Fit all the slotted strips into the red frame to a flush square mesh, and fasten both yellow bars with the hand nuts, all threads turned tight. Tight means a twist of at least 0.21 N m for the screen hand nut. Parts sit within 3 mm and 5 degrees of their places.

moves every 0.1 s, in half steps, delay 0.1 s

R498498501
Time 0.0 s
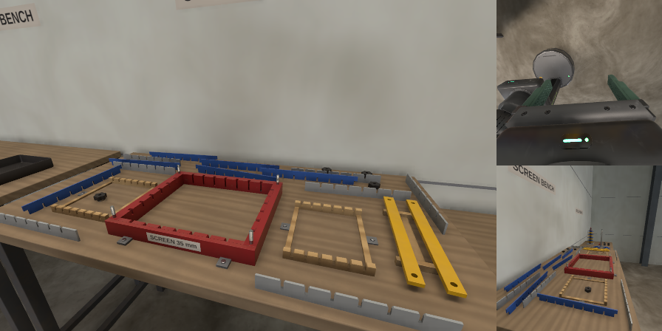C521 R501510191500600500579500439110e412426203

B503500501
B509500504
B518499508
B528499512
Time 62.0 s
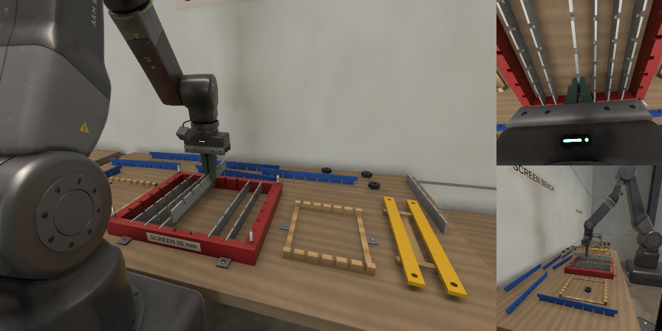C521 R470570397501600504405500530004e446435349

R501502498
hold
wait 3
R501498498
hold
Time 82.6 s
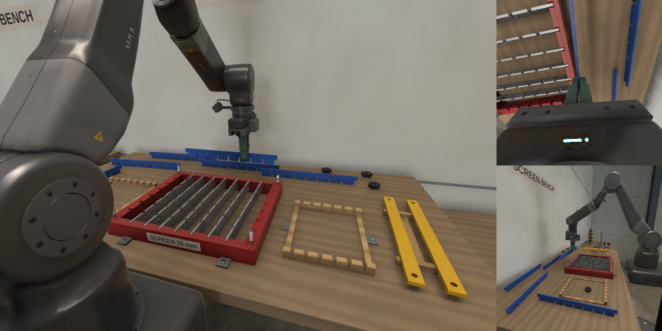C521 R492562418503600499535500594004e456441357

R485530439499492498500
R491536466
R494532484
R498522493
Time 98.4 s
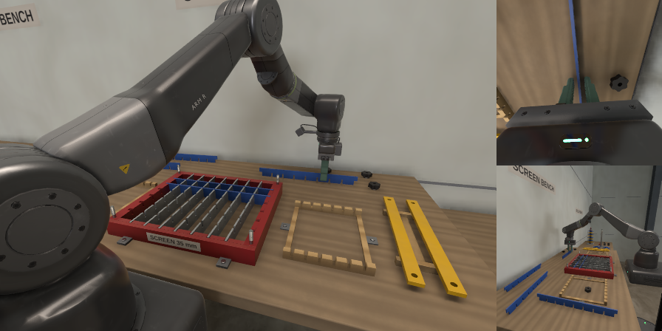C521 R559585429500600500530500595020e498481376

hold
hold
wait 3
R498484499
R498468499
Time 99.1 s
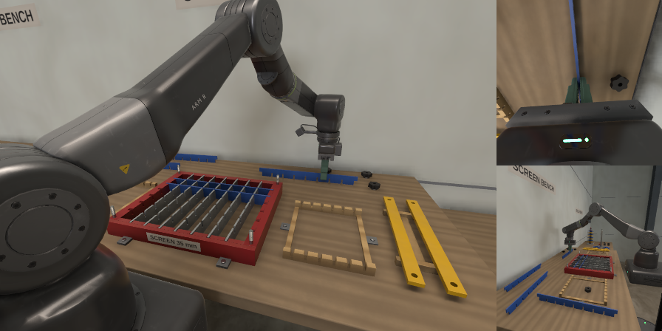C521 R559585429500600500530500595004e497480376

R496440499
R495418496
R481412488
R461422478
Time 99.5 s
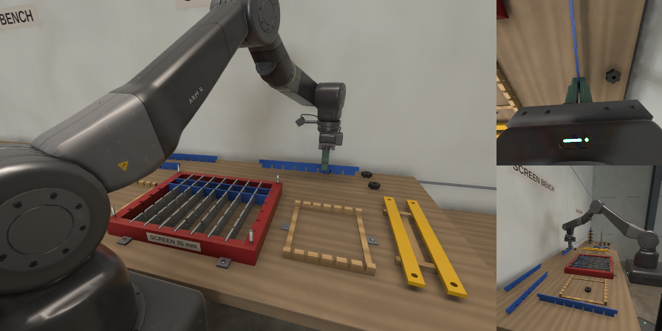C521 R558572429500600500530500595004e494472372

R434446464
R410468450498502499500
R393486439
R383492436500500500500
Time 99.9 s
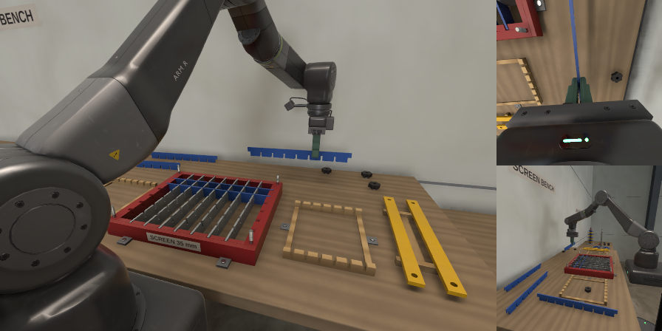C521 R543562421501600500531500595004e482455363

R382496434
R382496434498500499500
R382496434
R382496434
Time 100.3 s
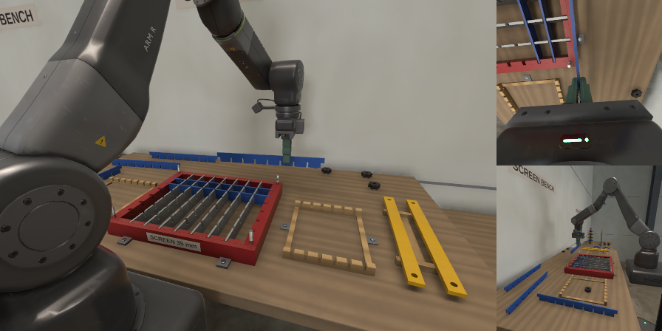C521 R518562407503600499531500595004e468442353

R382496434500498500500
R386498435
R398506443500500500500
R418518453
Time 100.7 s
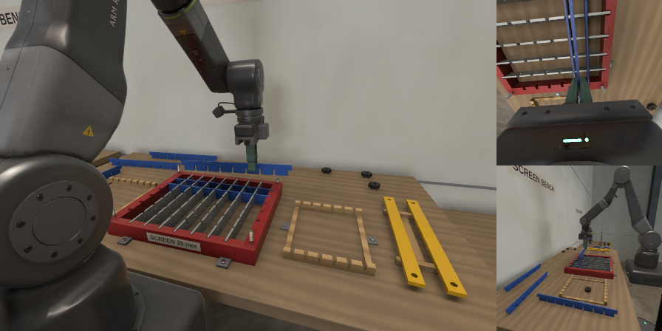C521 R493562393504600499530500595004e455433343

R446530469
R470536483499500502500
R488532492
R495522496
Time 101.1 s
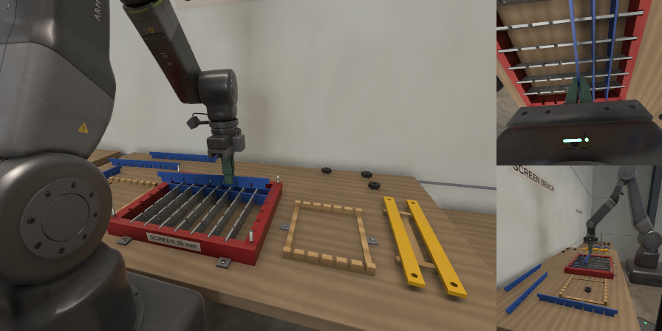C521 R483569387504600499531500595004e452434345

hold
hold
hold
R500498500
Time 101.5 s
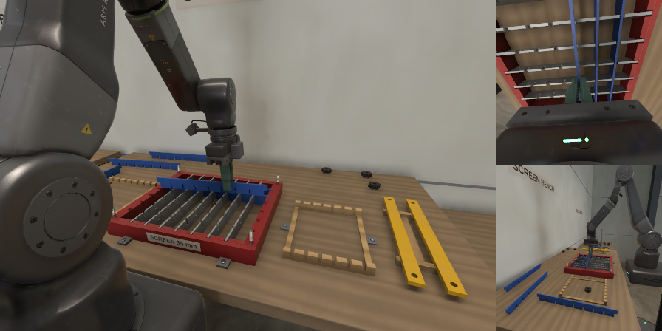C521 R483571387504600499530500595004e452435347

hold
R499502498
R499506498
R499514498
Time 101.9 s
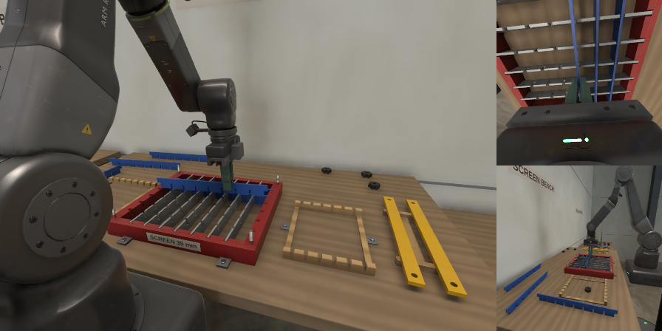C521 R483572387504600499530500595004e453435347

R499520498
R499522498
R498518499
R494510500
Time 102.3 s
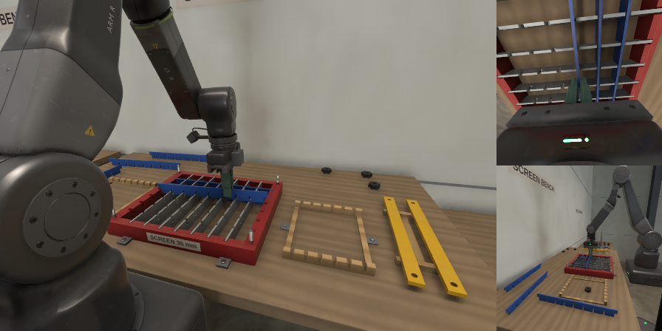C521 R483577388504600499530500595004e454437352

R491504502
R494506500501500504500
R494510500502500507500
R496510501502500507500
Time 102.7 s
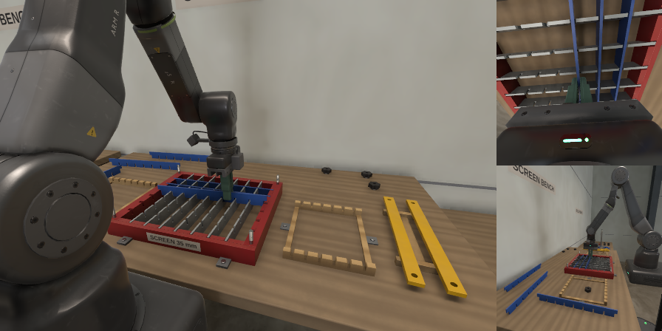C521 R482579388502600499530500595004e455439353

R496510499503500505500
R499512498
R499514498
R498510499
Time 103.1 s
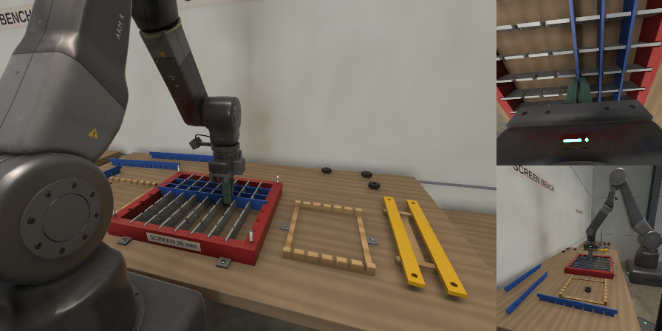C521 R482582388500600500530500595004e456440356

R498506499
hold
hold
R498502499500500500516
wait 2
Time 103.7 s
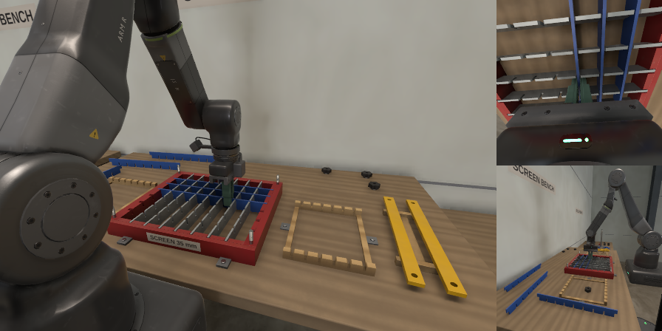C521 R482583388500600500530500595004e456441357

hold
hold
R499500498
hold
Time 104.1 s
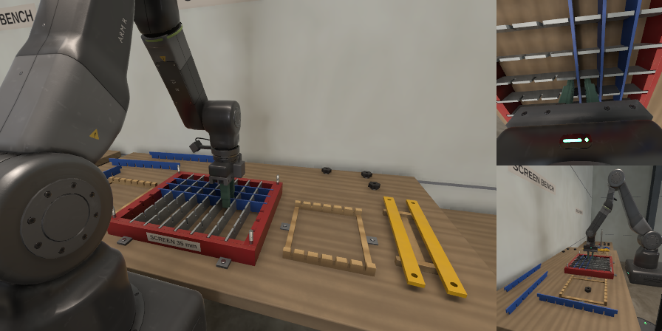C521 R482583388500600500530500595020e456441357

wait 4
R501500496
hold
hold
hold
R500486500
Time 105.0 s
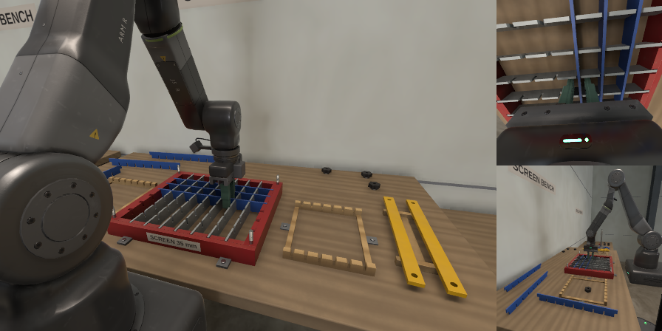C521 R482583387500600500530500595020e457441357

R500468500
R495446503
R487432509
R471436529
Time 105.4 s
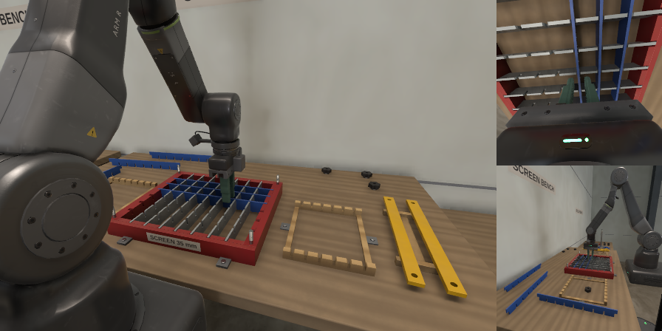C521 R482575388500600500530500595020e453436348

R452450550500498500500
R428472573
R414488587500498500500
R407498593
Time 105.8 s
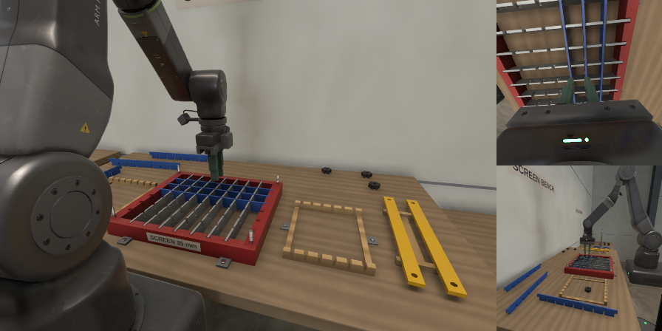C521 R470566401500600500529500596020e445435349

R407500595500498500500
R407500595499496502500
R407500595
R407500593502498501500
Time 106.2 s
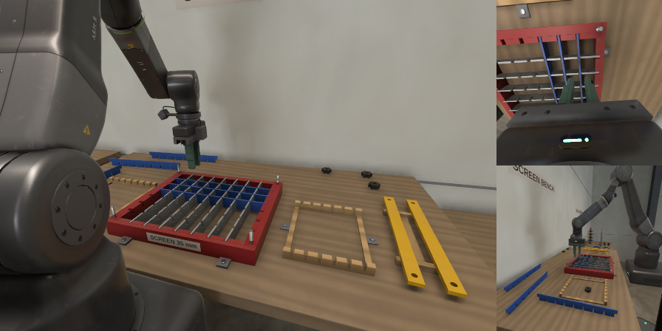C521 R450566422500600499527501596020e436442360

R406500593502498501500
R407498593
R407498595502498501500
R407498595502498501500
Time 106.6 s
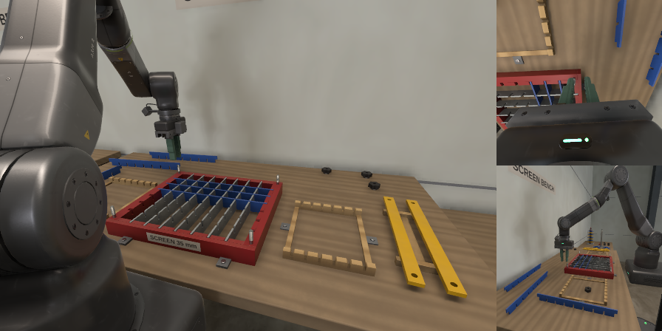C521 R430566442500600499526500596020e425452371

R410500592501498502500
R416506586501498502500
R425514578502498501500
R445528559500498500500
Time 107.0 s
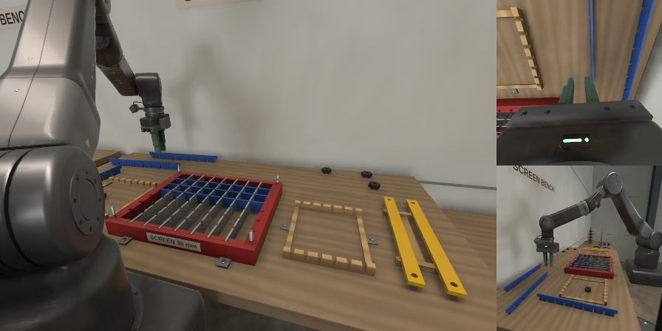C521 R411567462500600500525500597020e416466382

R464540535
R485538516
R497528503
R501512498
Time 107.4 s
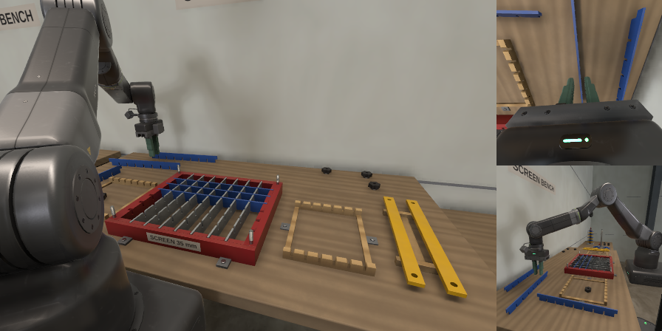C521 R404575470500600499524501597020e412475387

hold
R501498498
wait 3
R503498497
hold
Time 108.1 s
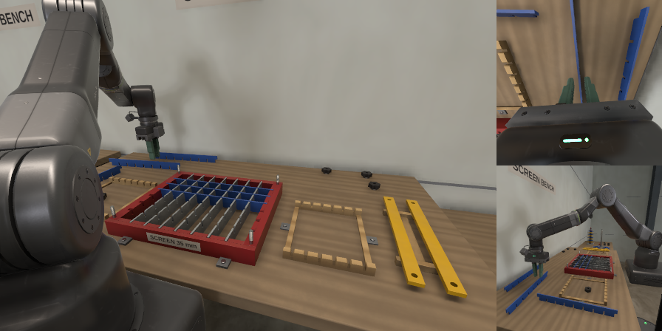C521 R404576470500600499524501597020e412475388

hold
hold
R502506499
R503518497
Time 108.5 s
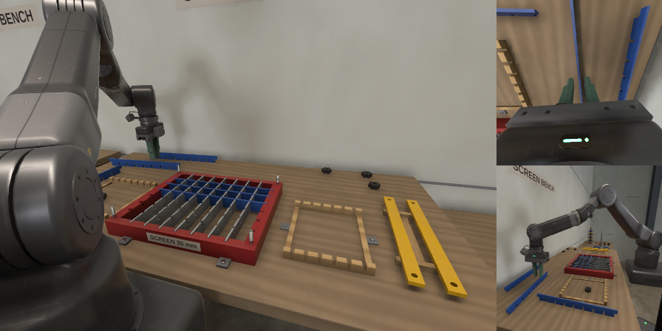C521 R404577470500600500524500597020e412475388

R501528496
R501530498
R501526498502500501500
R501518498
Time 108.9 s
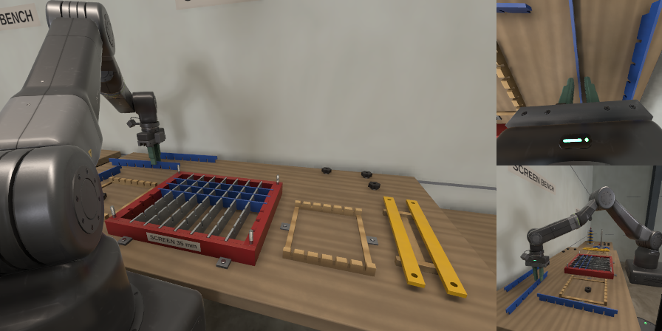C521 R404583470500600500524500597020e412478389

R501508496
R501502498
hold
R502498499500500500480
hold
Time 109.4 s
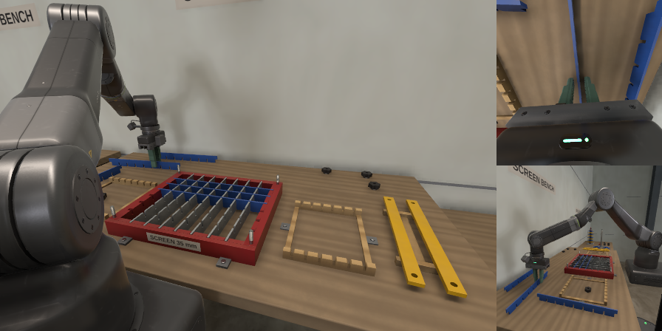C521 R404585470500600500524500597020e412479390

R501498496
hold
hold
hold
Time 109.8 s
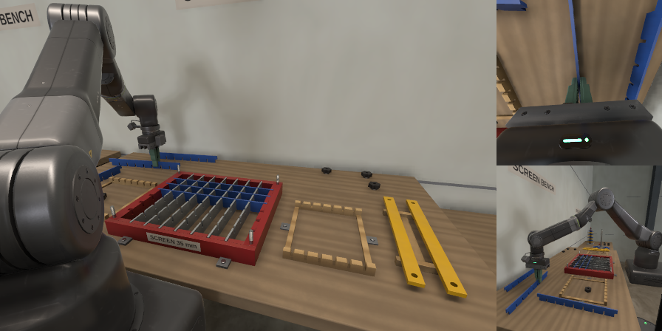C521 R404585469500600500524500597004e412479390

R501484498
R501466498
R501438498
R504416495
R516410482
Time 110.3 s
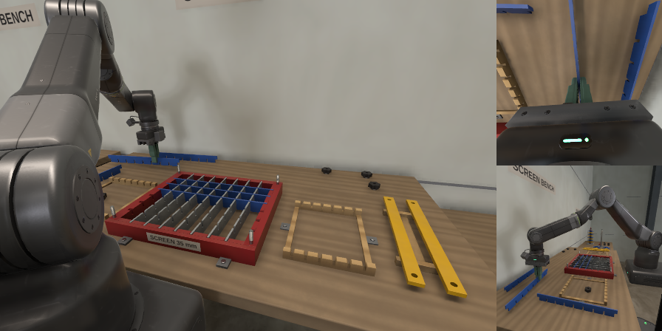C521 R404576469501600500524500597004e413473386

R532422464
R552448438
R568472418500502500500
R581488403
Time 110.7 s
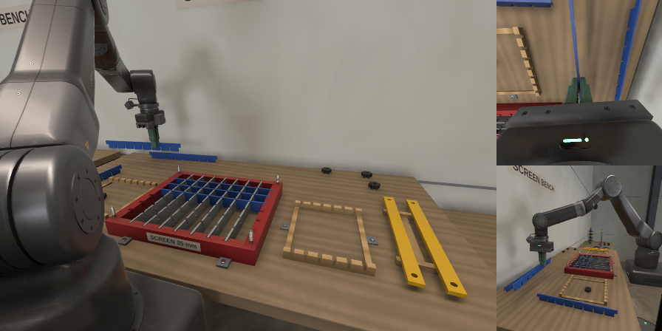C521 R412563460500600500524500597004e419458376

R587492397498502499500
R590496393498504499500
R588496393
R588496395501502498500
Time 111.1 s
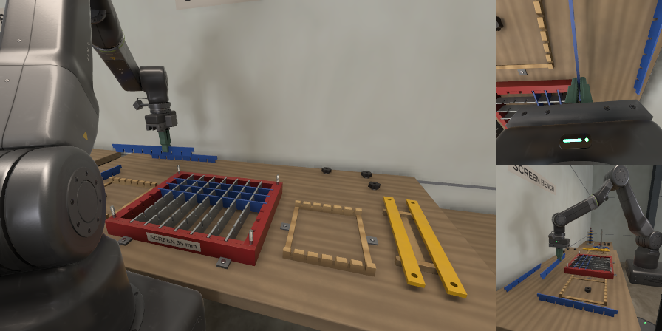C521 R431562438501600500526500597004e429445363

R588496395501502498500
R588496395
R588496395498502499500
R588496395
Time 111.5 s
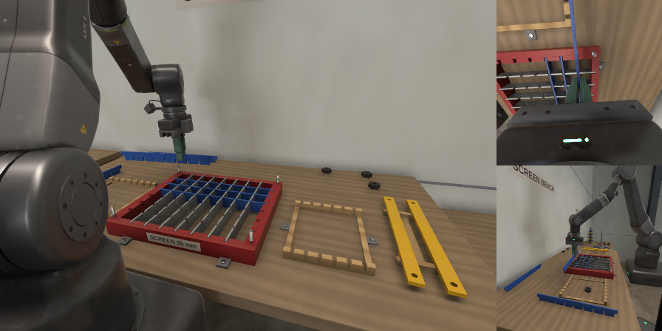C521 R449562415502600500527500596004e437436350

R588498395499504498500
R590498395
R587498397
R577506408500502500500
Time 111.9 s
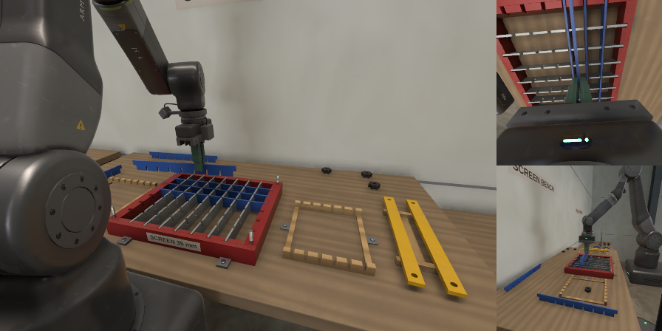C521 R468562393503600499529500596004e445430338

R562516425
R542528450
R525536472499500498500
R512534489
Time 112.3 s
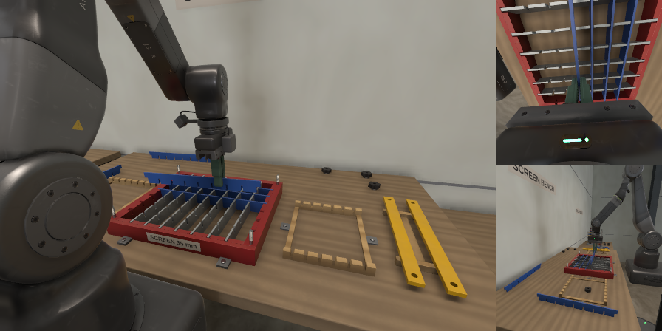C521 R480567379504600499530500595004e450431338

R503524497
R500510500
hold
R498496499501500502500
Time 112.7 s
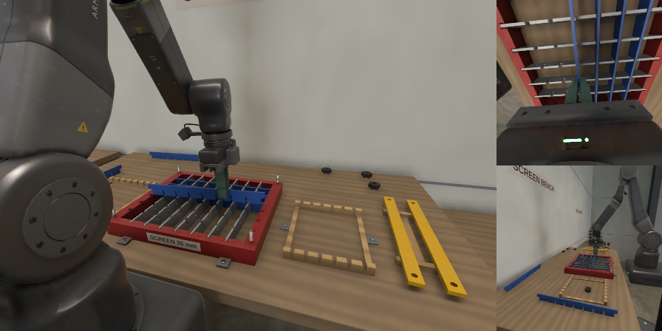C521 R481571378505600498530500595004e451432342

hold
hold
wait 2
R498498499
R496500501
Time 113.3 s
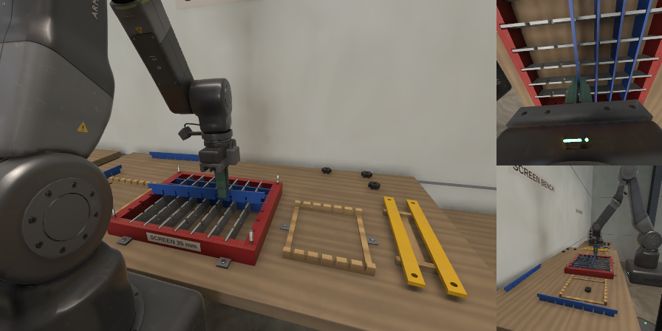C521 R481571378504600499530500595004e451432342

hold
hold
hold
R501500498
R501504498
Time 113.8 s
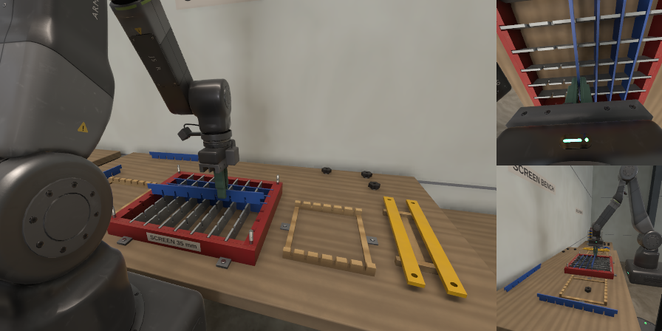C521 R480572378504600499530500595004e451432342

R501512498
R499520498
R499524498
R498520499
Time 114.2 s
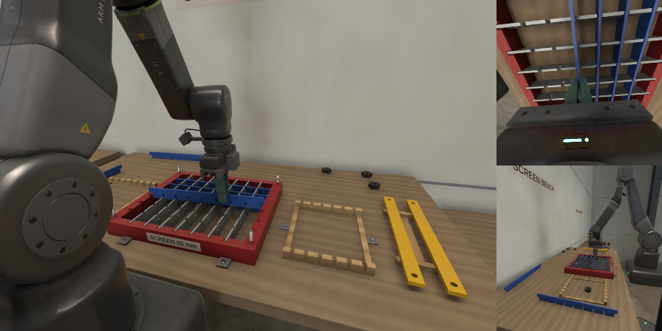C521 R480576378504600499530500595004e452435346

R494512500
R491504502
R494504500501500502500
R494510498502500507500
